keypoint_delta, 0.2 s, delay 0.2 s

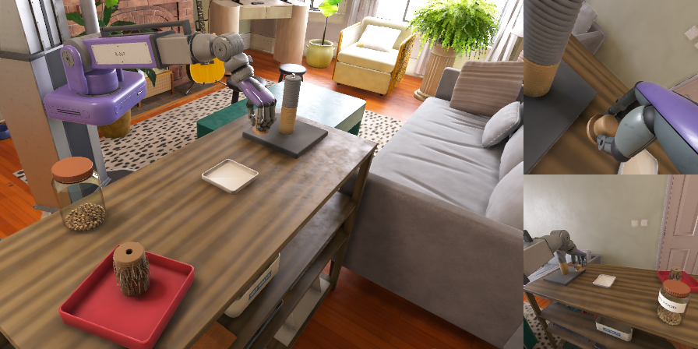R 34 470 964, 0 100 0, 88 0 -48, 25, tips 14 26 122, 22 67 123, 4 65 123, -13 60 120, -28 61 108. Base. Camera 568, 4 56 83, 100 -7 0

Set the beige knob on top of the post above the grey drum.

R519443525510500484490499516t502518495i499488498m500496499r500500500 B500500500
